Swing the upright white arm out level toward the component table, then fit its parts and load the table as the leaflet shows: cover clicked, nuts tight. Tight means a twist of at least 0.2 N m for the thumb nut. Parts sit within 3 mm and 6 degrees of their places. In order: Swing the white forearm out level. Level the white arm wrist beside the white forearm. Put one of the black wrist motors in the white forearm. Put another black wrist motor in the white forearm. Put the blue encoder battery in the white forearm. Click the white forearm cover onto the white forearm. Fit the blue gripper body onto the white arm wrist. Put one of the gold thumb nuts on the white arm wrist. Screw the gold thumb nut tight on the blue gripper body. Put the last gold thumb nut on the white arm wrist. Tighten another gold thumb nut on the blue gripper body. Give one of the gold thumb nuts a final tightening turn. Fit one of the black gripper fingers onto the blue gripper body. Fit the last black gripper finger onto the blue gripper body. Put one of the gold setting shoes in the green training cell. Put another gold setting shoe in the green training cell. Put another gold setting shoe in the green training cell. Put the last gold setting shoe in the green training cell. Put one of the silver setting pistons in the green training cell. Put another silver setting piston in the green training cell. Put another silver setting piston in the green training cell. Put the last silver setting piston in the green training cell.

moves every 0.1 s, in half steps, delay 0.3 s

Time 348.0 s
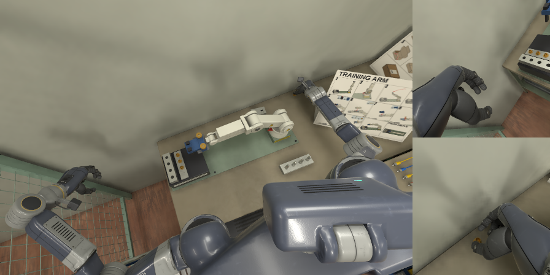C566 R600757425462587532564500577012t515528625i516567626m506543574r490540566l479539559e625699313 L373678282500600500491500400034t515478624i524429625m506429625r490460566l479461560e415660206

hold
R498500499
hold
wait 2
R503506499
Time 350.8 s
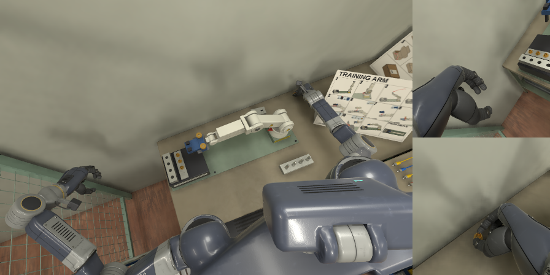C566 R601764425462587532564500577002t515535624i516560625m507544569r490540562l479540555e622701313 L373678282500600500491500400034t515478624i524429625m506429625r490460566l479461560e415660206

R498484495m500500497r500501497l500501498
R488466488500496500500e518492493
R474446475500490500500m500500497e527490483
R461430465500488500500m500501498r499501499l500501499e529492478
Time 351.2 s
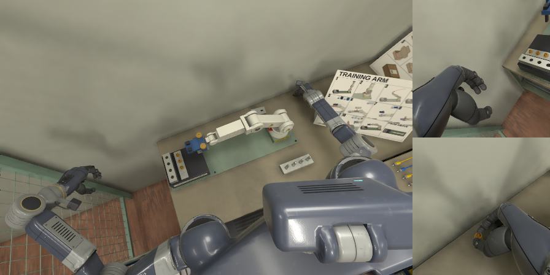C566 R600763424462587532564500577002t515535624i516560626m507544567r490540559l479540553e622701313 L373678282500600500491500400034t515478624i524429625m506429625r490460566l479461560e415660206

R451424458499484502500e527490479
R443420455499482502500e527486483
R442418453500482500500m500500499r500502499e525482489
R442418453500482500500e522480494
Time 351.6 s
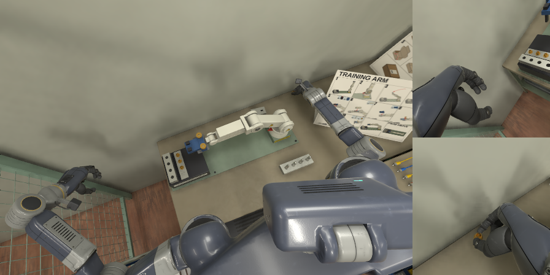C566 R592749418459587529557500582002t515535624i516560626m507545563r490541557l478541551e629700308 L373678282500600500491500400034t515478624i524429625m506429625r490460566l479461560e415660206

R444418453500482500500e519476502
R444418453498482499500
R442418453497482501500
R442418453499482502500
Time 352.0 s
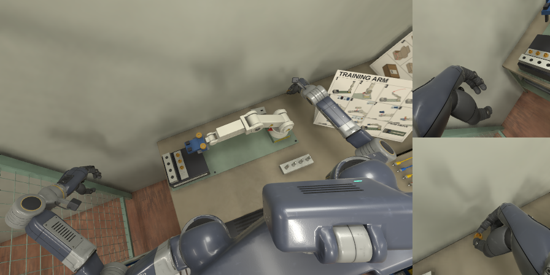C566 R580731407456587524547499588002t515535624i516560626m507545563r490543556l478542551e634696306 L373678282500600500491500400034t515478624i524429625m506429625r490460566l479461560e415660206

R441420454500480500500e510464522
R440422454500482500500e504460530
R433430453497484501500e495464535
R427438452499486502500e487470538
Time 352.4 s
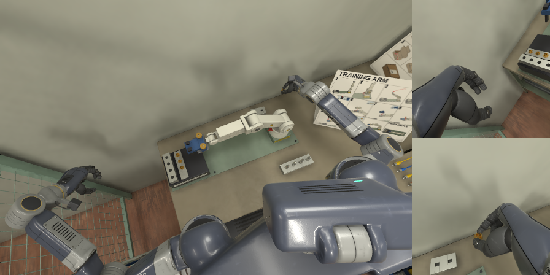C566 R567713397454587518534499594002t515535624i516560626m507545563r490543556l478542551e636690309 L373678282500600500491500400034t515478624i524429625m506429625r490460566l479461560e415660206

R421446452500488500500e480470546
R417450450500488500500e468472552
R415450449499488502500e461472555
R417452450499490502500e453470556
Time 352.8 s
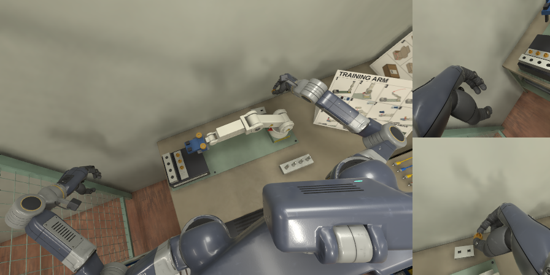C566 R551700387452587512525500597002t515535624i516560626m507545563r490543556l478542551e634682318 L373678282500600500491500400034t515478624i524429625m506429625r490460566l479461560e415660206

R417452450500490500500e446466557
R416452452500488500500e441462555
R416452452499488502500e435460552
R417454450499490502500e428460549
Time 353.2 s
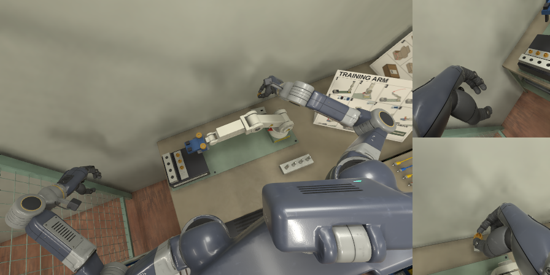C566 R532689376451587508517500599002t515535624i516560626m507545563r490543556l478542551e624676330 L373678282500600500491500400034t515478624i524429625m506429625r490460566l479461560e415660206

R417456450500490500500e421462544
R416466448500492500500e418464538
R418482444501496503500e413472529
R418498438e409482523
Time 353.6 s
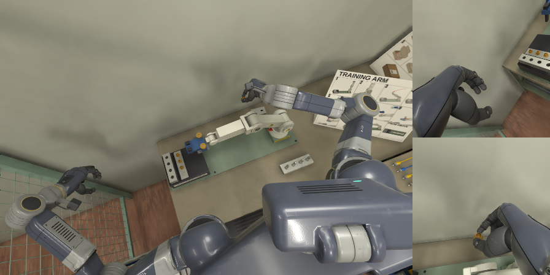C566 R516681366451587505510500600002t515535624i516560626m507545563r490543556l478542551e613669338 L373678282500600500491500400034t515478624i524429625m506429625r490460566l479461560e415660206

R419512436e400488515
R420520434499504502500e398492508
R420522434e392494498
R419524431500504500500e390498491
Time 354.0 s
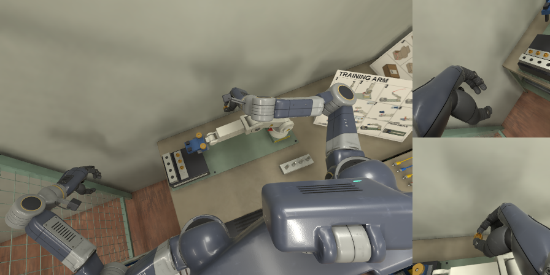C566 R495679352450587504507500600002t515535624i516560626m507545563r490543556l478542551e588662346 L373678282500600500491500400034t515478624i524429625m506429625r490460566l479461560e415660206

R419524431500504500500e390498482
R420520434501504503500e394496473
R420522434501504503500e401502467
R420522434499504502500e402500459
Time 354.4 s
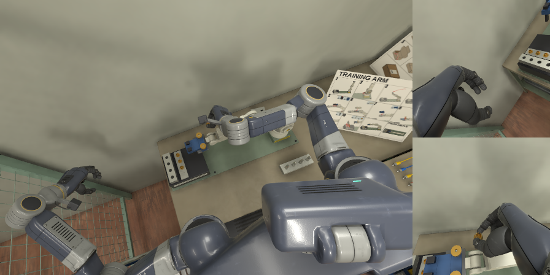C566 R476684337450586505511500599002t515535624i516560626m507545563r490543556l478542551e565661344 L373678282500600500491500400034t515478624i524429625m506429625r490460566l479461560e415660206

R421522432499504502500e403504448
R421520432502504501500e408502442
R421522432501504503500t502511497i502488496e413500435
R422524435501504503500e420504429
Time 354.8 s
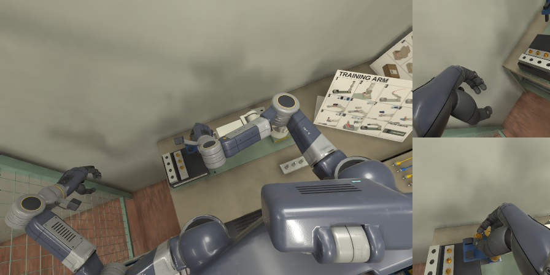C566 R458689323449586507514500599002t515535624i516560626m507545563r490543556l478542551e543661335 L373678282500600500491500400034t515478624i524429625m506429625r490460566l479461560e415660206

R426528439499504502500e428506426
R444540449499508502500e441514430
R470560463500512500500e463522446
R494580478500514500500
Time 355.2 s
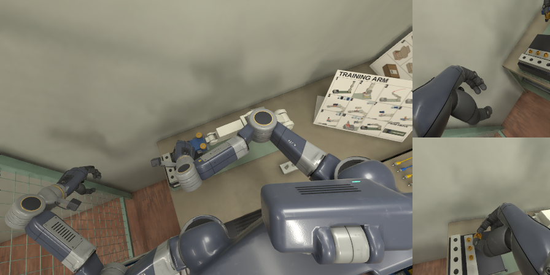C566 R442694311449586509517500599002t516535624i516560625m507545562r490543556l478542551e529661324 L373678282500600500491500400034t515478624i524429625m506429625r490460566l479461560e415660206

R513594490500516500500
R524604495500518500500
R528606497500520500500e500550476
R523598497498518499500e499542473
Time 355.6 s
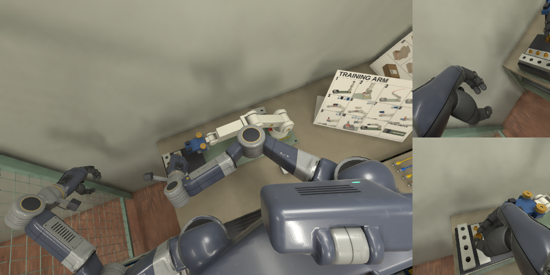C566 R437711304451586514528500596002t516535624i516560625m507545562r490543556l478542551e520669310 L373678282500600500491500400034t515478624i524429625m506429625r490460566l479461560e415660206

R519588495499514497500e500540471
R514570498501508498500e500532476
R510546498500504500500e500520485
R504522500
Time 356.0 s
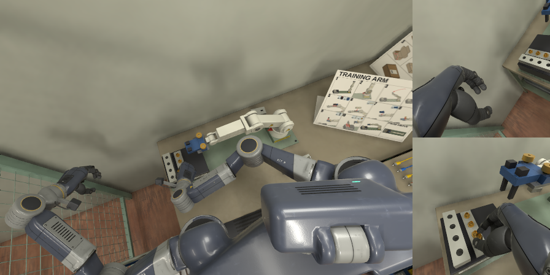C566 R441733304454586520540500591002t516535624i516560625m507545562r490543556l478542551e521680305 L373678282500600500491500400034t515478624i524429625m506429625r490460566l479461560e415660206

hold
hold
hold
hold
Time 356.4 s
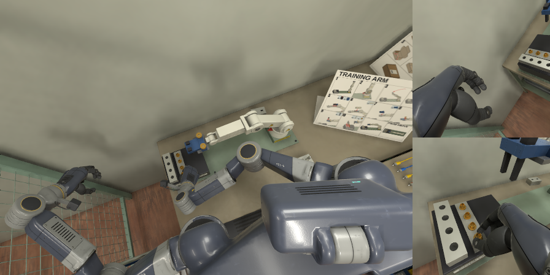C566 R442740304454586521542500591002t516535624i516560625m507545562r490543556l478542551e521683303 L373678282500600500491500400034t515478624i524429625m506429625r490460566l479461560e415660206

hold
R505496498
hold
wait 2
R503500499
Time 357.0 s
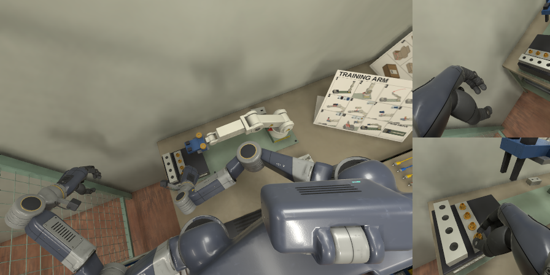C566 R442740303454587521542500591002t516535624i516560625m507545562r490543556l478542551e521683304 L373678282500600500491500400034t515478624i524429625m506429625r490460566l479461560e415660206

R504502502499500497500
R504504502
R503504499
R503506499
R503506499
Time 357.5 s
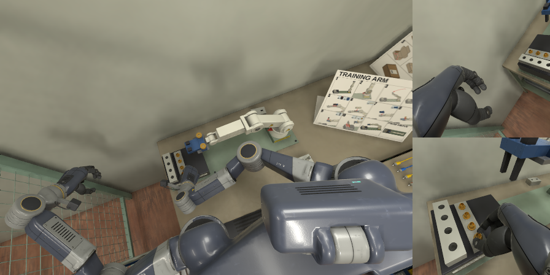C566 R443740304455587521542500591002t516535624i516560625m507545562r490543556l478542551e521683303 L373678282500600500491500400034t515478624i524429625m506429625r490460566l479461560e415660206

R503506499
R503504499t500511497
R503504499
hold
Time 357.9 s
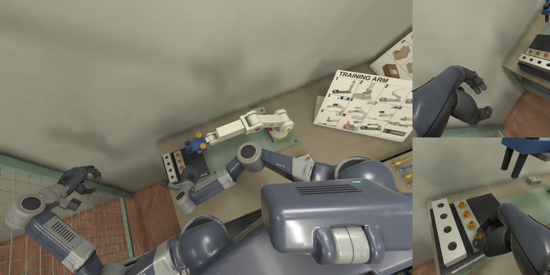C566 R443742304456587520542500591002t516535624i516560625m507545562r490543556l478542551e521683303 L373678282500600500491500400034t515478624i524429625m506429625r490460566l479461560e415660206

hold
hold
hold
hold
R505500498
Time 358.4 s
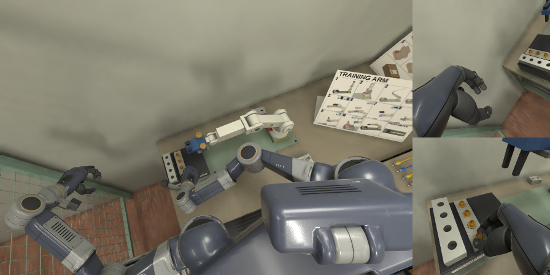C566 R442743304455587520542500591002t515535624i516559625m507545562r490543556l478542551e521684303 L373678282500600500491500400034t515478624i524429625m506429625r490460566l479461560e415660206

hold
hold
hold
Rt500506498i501494498
Rt499500500i500499500
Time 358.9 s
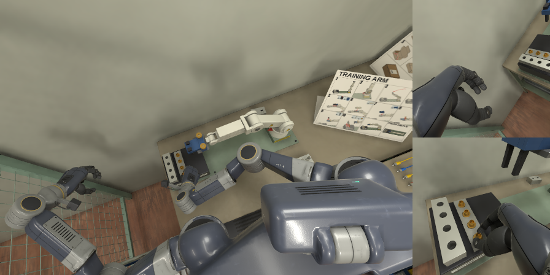C566 R443743304455587521542500591002t516535625i516559625m507545562r490543556l478542551e521684303 L373678282500600500491500400034t515478624i524429625m506429625r490460566l479461560e415660206

Rt500498500i500501500
Rt500497500i500503500
R503500499t499496500i499504500
Rt499494500i499506500m500500502r500499502l500499501
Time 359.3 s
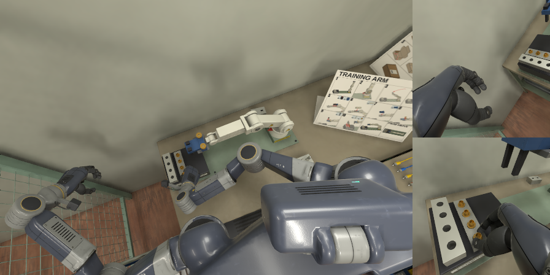C566 R443743304455587521542500591003t516534625i516560626m507545562r490543556l478542551e521684303 L373678282500600500491500400034t515478624i524429625m506429625r490460566l479461560e415660206

Rt498493500i499507500m500497504r500500504l500499504
Rt498494500i499507500m500499507r500499503l500499503
Rt498495500m500500504r500497504l501499505
Rm500500503r500498504l500500503
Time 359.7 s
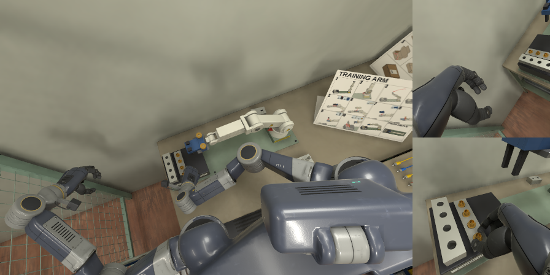C566 R443743304455587520542500591010t516529624i515565625m507544565r490542558l478541553e521684303 L373678282500600500491500400034t515478624i524429625m506429625r490460566l479461560e415660206

R503494499t498496500i500503500m499500502r500498504l500500503
R503486499t499500500i500501500m499500505r500500504l501499503
R503472499498496499500t500507499i501495499m500501503r500500502l501499501
R507458494499488497500t501512498i501490498m500501499r500501498l501500498
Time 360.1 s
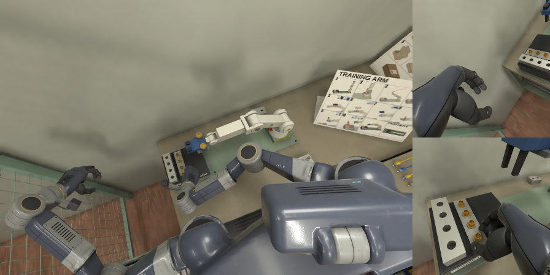C566 R443743304456587520542500591016t515525624i515569625m507543570r490540563l478540557e521684303 L373678282500600500491500400034t515478624i524429625m506429625r490460566l479461560e415660206

R510450491499480497500t500500501i500499501m500500502r500500501l500500501
R511450490498472495500t500499501i500501501m500500502l500500501e515476540
R514452489499466493500t500494501i499503501e516472542
R515454485499464493500
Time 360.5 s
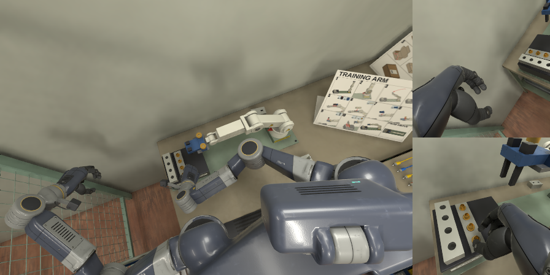C566 R443736303456588517536500593006t515533623i516563624m506544571r490540564l479539558e522682306 L373678282500600500491500400034t515478624i524429625m506429625r490460566l479461560e415660206

R515456485500464491500
R513454486500464491500
R514454484500464491500
R514456484500464491500e518470530
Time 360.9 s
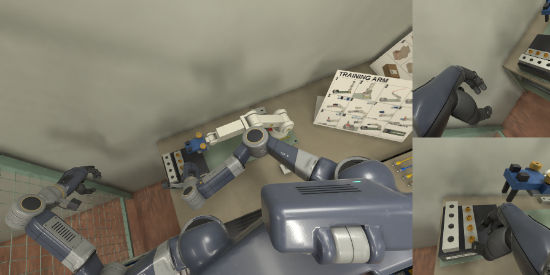C566 R447725299458591504508500600013t515527624i515567625m506543574r490540566l479539559e527676317 L373678282500600500491500400034t515478624i524429625m506429625r490460566l479461560e415660206

R515456485501464494500e519468530
R521456487501464494500
R534460493501464494500
R548466501502464495500
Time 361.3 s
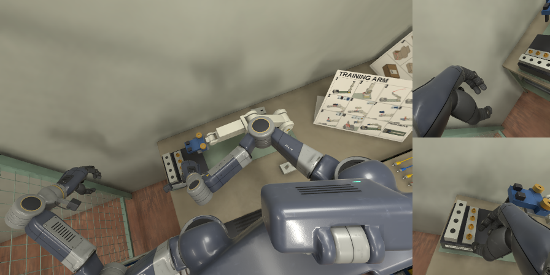C566 R449717296464593494484500599013t515527624i515567625m506543574r490540566l479539559e530672322 L373678282500600500491500400034t515478624i524429625m506429625r490460566l479461560e415660206

R564472509502464496500e564484548
R575474513501464498500e583484554
R580478516501464498500
R580478516502464496500
